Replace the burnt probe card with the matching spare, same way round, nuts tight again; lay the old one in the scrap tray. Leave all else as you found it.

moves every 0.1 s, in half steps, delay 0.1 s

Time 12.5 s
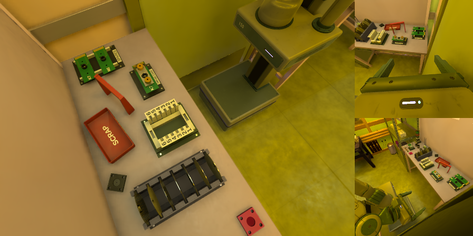C568 R518569442435555448436496577110e622502424

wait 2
R499506496504496499500
R496514489510488500500
R492524482518482500500
R489532475525474499500e486496517
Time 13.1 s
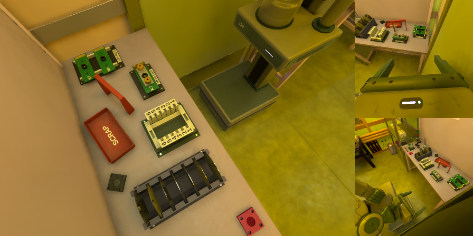C568 R517571440437558447432492573110e621502424

R489538469531466501500e481496522
R486546464536458502500e472496522
R485550458542450505500e467496519
R484554451545440508500e461496518
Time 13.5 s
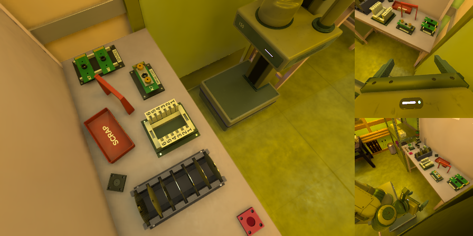C568 R515580433451570448416477549110e617501428

R483554449549434509500e456496515
R482556445550428513500e453498508
R481554438552422516500e451498501
R480552434551418518500e449500497
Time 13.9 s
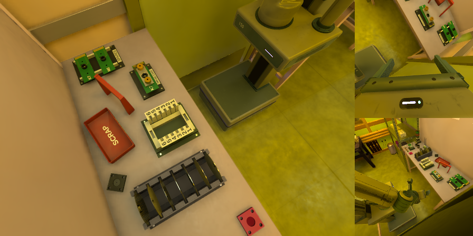C568 R512592422468584455408461492110e608500431

R477546429548414521500
R478544425546412523500
R481538422544412524500
R482534418541412526500
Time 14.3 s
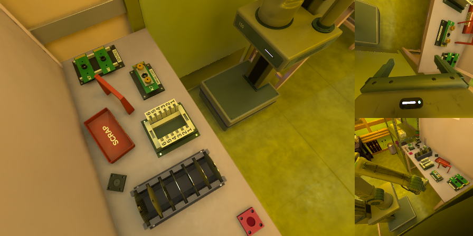C568 R507602406478593471442463428110e597500429

R485528414535414524500
R489524413532420522500e469506464
R492520416528426521500e476506460
R498518420524432520500
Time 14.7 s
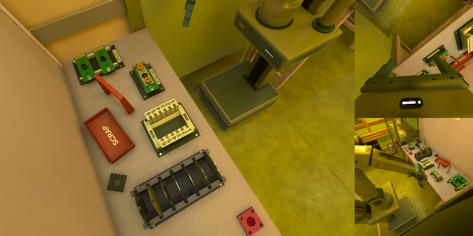C568 R505608389476595481501481402110e589501423

R499516430520442519500
R501512443515454516500
R502508453512464511500
R503504468506476508500
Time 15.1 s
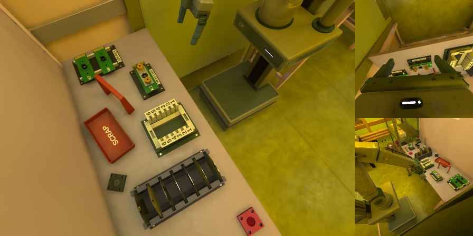C568 R505611375471594484541497409110e586502416

R502502484503488503500
hold
R500500498500500500500
R500500500
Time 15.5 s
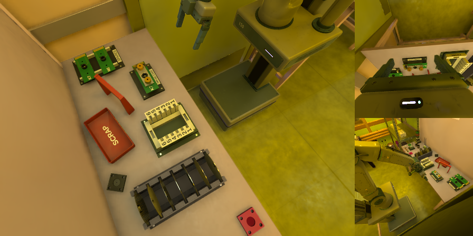C568 R505611371471594484548500413110e585503415

hold
B502500500
B511500500
B524500500
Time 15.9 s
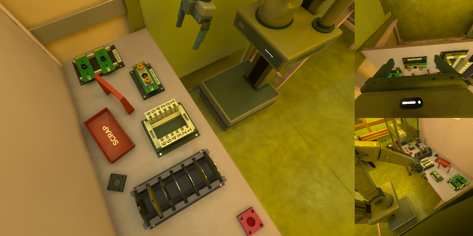C568 R505611371470594484548500412110e585503415

B539500500
B550500499
B558500499
B562500499
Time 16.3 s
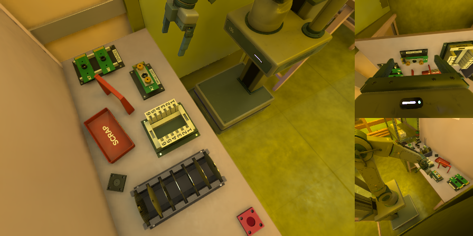C568 R490611363470594484548500412110e572503408

B563500499
B559500499
B552500500
B542500500
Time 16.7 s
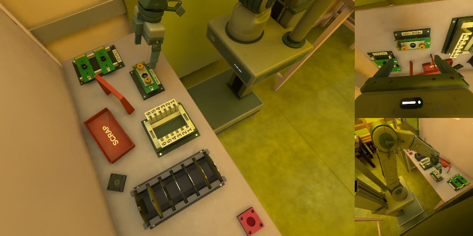C568 R467612351471594484548500412110e550503396

B529500500
B514500500
hold
hold
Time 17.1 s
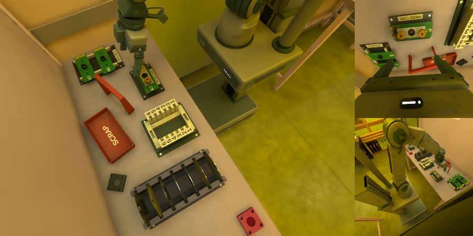C568 R458612346471594484548500412110e538503389

hold
hold
hold
R504506499499512496460
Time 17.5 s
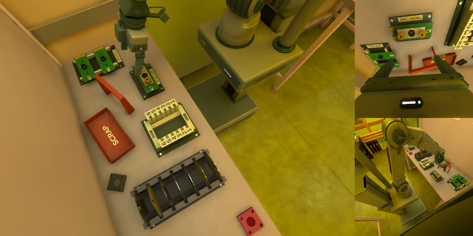C568 R458611346470594484548500412110e538503389

R509516496497524487460
R516528493497542479460
R520536492495560474465
R525542489496578470500
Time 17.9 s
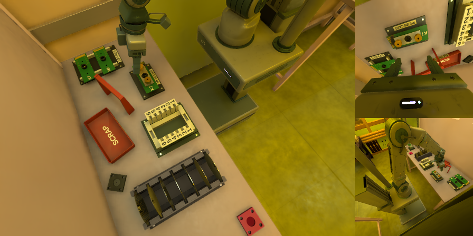C568 R461616345478597488527494404070e536504387

R527542488497590469500
R523536491497596475500
R518528494498598481500
R513518495497598485500
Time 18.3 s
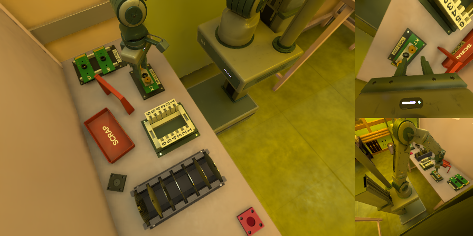C568 R466624343493600496461494408036e531507377

R509514496498598489500
R507510497499600494500
R506508499499600496500
R504504499499600496500
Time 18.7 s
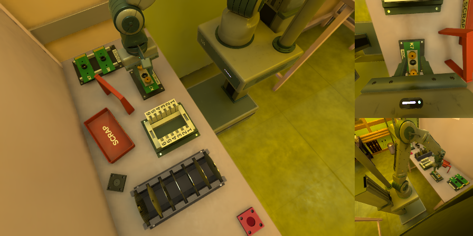C568 R468626342498600499410498457036e530510371

R502504500498600498500
R502502498498600498500
R502502498500598498500e515510469
R500502500500590498500
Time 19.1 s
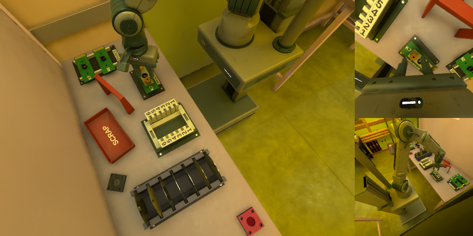C568 R468627342500600499404500527036e532511366

R502502500500580498500
R502502500500560500500
R500502500500540500500
R500502500500520500500
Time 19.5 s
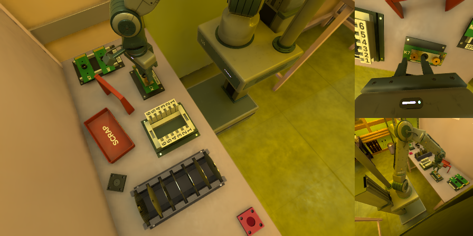C568 R469628342501600499430501571036e534513360

hold
hold
hold
R500514502500494500497
R500526502500488500500
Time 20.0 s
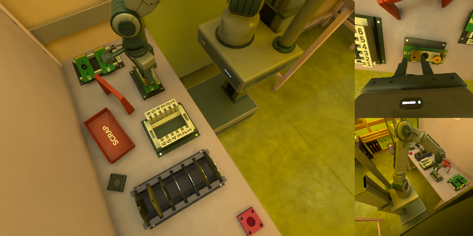C568 R468628342501600499434501575036e535513360

R500534502500490500500
R500532500
R500524500
hold
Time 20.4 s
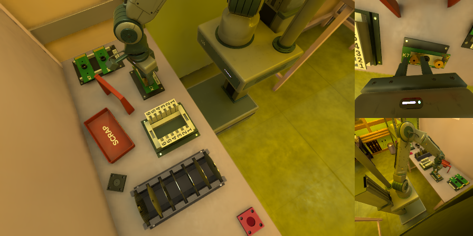C568 R468634343501600500430501571033e532516357

R502502500
hold
R500500500500500500467
hold
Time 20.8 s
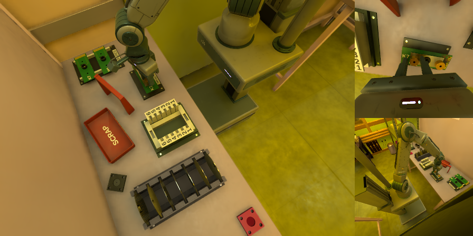C568 R469635343501600499430501571033e531516357

hold
hold
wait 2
R500500500500454500500
R500500500500406500500
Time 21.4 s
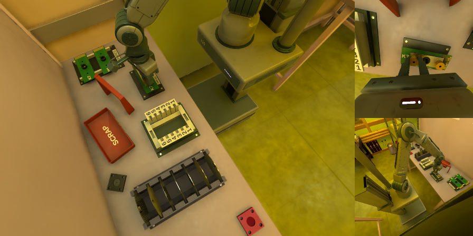C568 R468635343501600500428501569022e531516357

R500500500500386500500
R500500500500384500500
R500500500500384500500
R500500500500384500500
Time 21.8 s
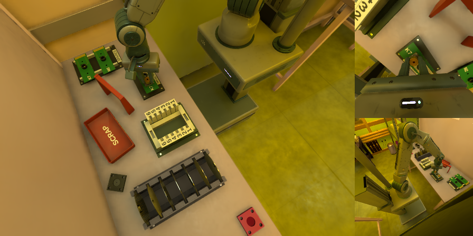C568 R469635343501600500400501495022e528514363

R498500500500386500500
R498500500500384500500
R498500500500384500500
R498500500500384500500
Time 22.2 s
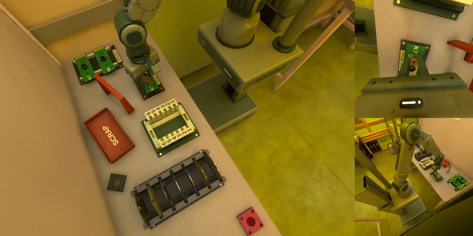C568 R469635343501600500437500422022e524513369

R498500500500386500500
R498500500500386500500
R498500500502384500500
R498500500502384500500
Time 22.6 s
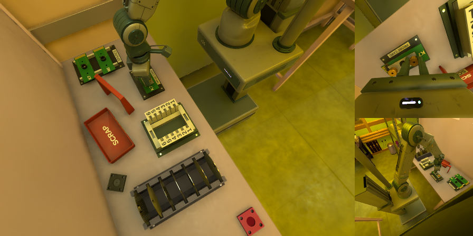C568 R469635343501600499516499401022e521512374

R498500500502386500500
R498500500502386500500
R496500499502384500500
R496500499502384500500
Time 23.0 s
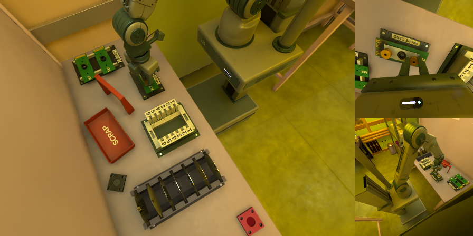C568 R469635343501600499584499445022e518512379

R496500499502384500500
R496500499502384500500
R496500499502384500500
R496502499502386500500
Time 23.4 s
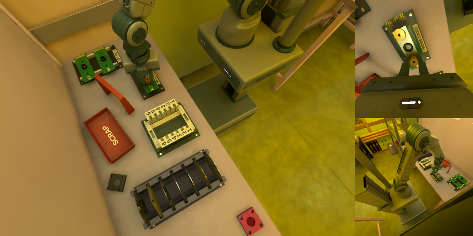C568 R469635343501600500596499526022e514512384

R496502499500386500500
R496502499500384500500
R496502499500384500500
R496502499502386500500
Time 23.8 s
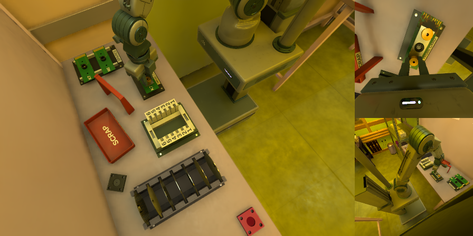C568 R469635343501600499545500589022e510513389

R496502499502386500500
R496502499502392498500
R496502499502430498500
hold
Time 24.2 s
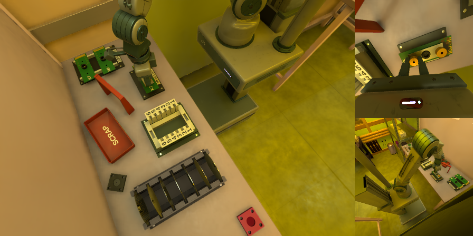C568 R469635343501600499469501595022e506515395

R496502499500496500500
hold
hold
R496502499500548500511
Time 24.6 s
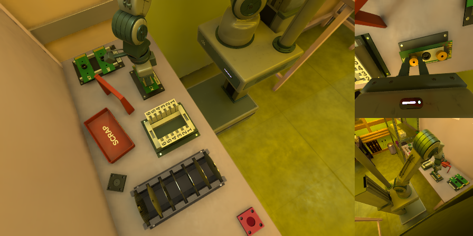C568 R469635343501600499464501593022e505516396

R496502499500594502500
R498502500500616502500
R502502500500616500500
R502500502500616500500
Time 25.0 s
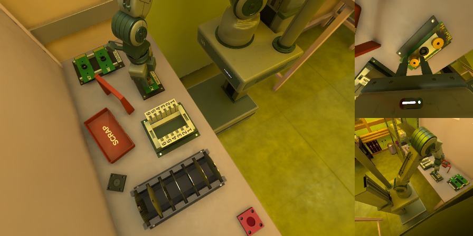C568 R469635342501600500526500596033e508514392

R500500500500616500500
R500500500498614502500
R500500500498614502500
R500498500500614500500
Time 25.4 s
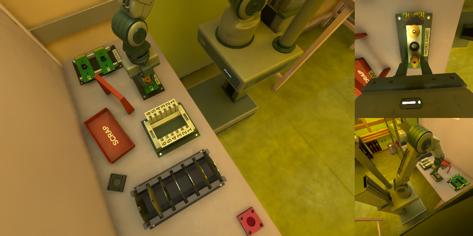C568 R468635343500600499589500545033e512513386

R500498500500614500500
R500500500500614500500
R502500500498616500500
R500500500498616500500
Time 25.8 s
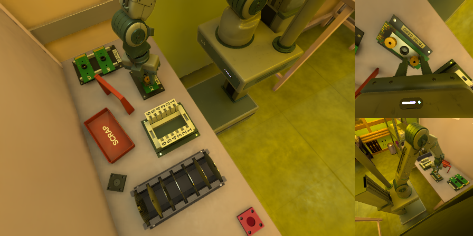C568 R468635343501600500593499464033e516512381

R500500500500614500500
R500500500500614500500
R502500500500614500500
R502500500500614500500
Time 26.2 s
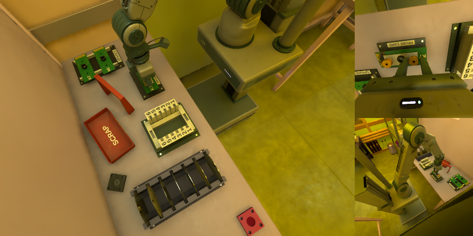C568 R468635343501600500536499407033e519512376

R500500500500614500500
R500500500500614500500
R500500500500616500500
R500500500500616502500
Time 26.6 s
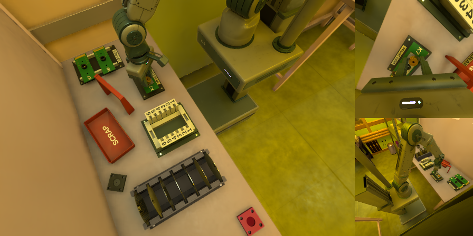C568 R469635343501600500456500410033e522512371

R500500500500614502500
R502500500500614500500
R500500500500614500500
R500500500500614500500
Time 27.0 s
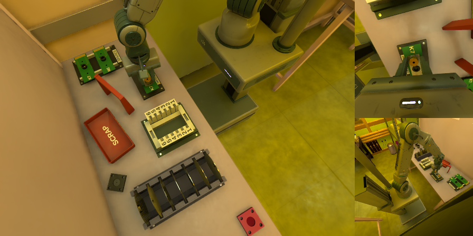C568 R469635343501600500404501473033e525513366

R502500500500614500500
R502500500500614500500
R500498500500608500467
R500500500500572500500e516510473
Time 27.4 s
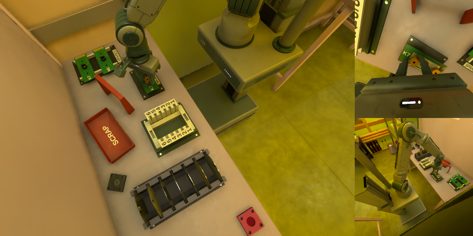C568 R469635343501600500415501552033e529515360

R500500500500532500500
R500500500500506500500
R500500500500488500500
R500500500500448500500
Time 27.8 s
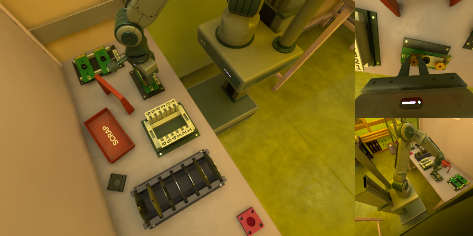C568 R468635343501600500429501570022e531516356

R500500500500408500500
R500500500500388500500
R500500500500386500500
R500500500500386500500
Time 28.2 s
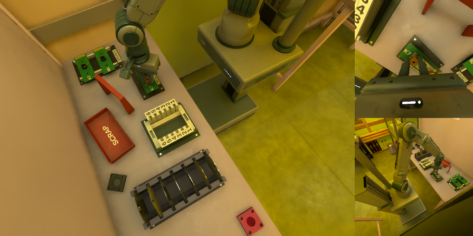C568 R469635343501600500401501513022e529515361

R498500500500384500500
R498500500500384500500
R498500500500386500500
R498500500500386500500
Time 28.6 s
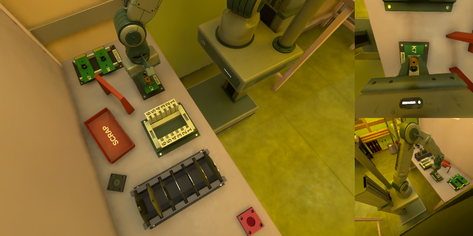C568 R469635343501600500424501435022e525513367

R498500500500386500500
R498500500500386500500
R498500500500386500500
R498500500500384500500
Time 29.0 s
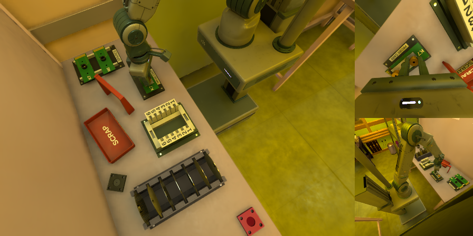C568 R469635343501600500497500400022e522512373

R498500500502384500500
R496500499502386500500
R496500499502386500500
R496500499502386500500
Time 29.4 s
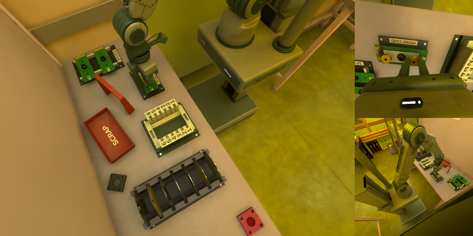C568 R469635343501600499572499430022e519512378

R496500499502386500500
R496500499502386500500
R496500499502384500500
R496500499502384500500
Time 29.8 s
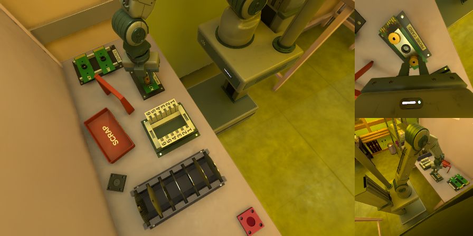C568 R469635343501600500600499506022e515512383

R496502499502386500500
R496502499500386500500
R496502499500386500500
R496502499502386500500
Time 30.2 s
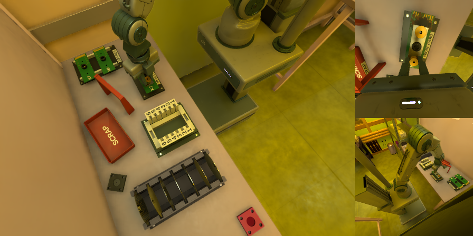C568 R469635343501600500562500578022e511513388

R498502500502386500500
R498502500502386498500
R496502499502392498500
R496502499502430500500
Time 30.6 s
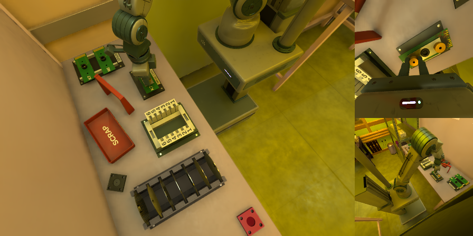C568 R469635343501600500485501599022e508514393

hold
R496502499500496500500
hold
hold
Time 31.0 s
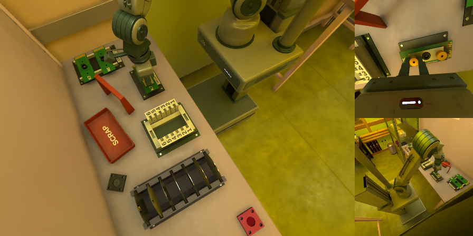C568 R469635343501600499464501593022e506515396

R498502500500548500511
R498502500500594500500
R498502500500616500500
R500502500500616500500
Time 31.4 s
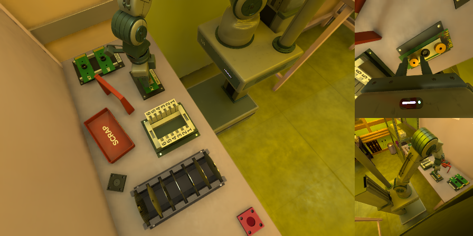C568 R469635343501600500505500600033e507515393

R500500500500616502500
R500500500500616502500
R502498500500614500500
R500498500498614500500
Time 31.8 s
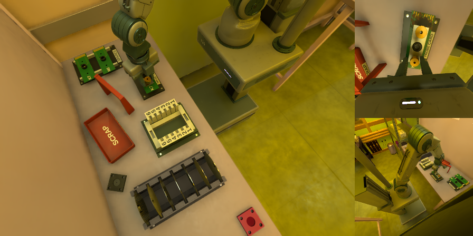C568 R468635343501600500578500562033e511513387

R500500500498614502500
R500500500500614502500
R502500500500614500500
R500500500498616500500
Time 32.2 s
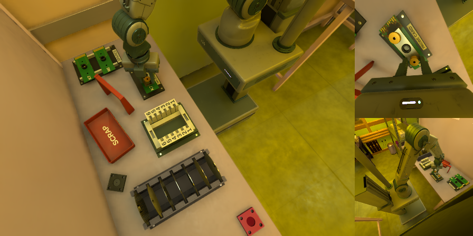C568 R468635342500600500599500485033e515512382

R500500502498616500500
R500498500500614500500
R500498500500614500500
R502500500500614500500
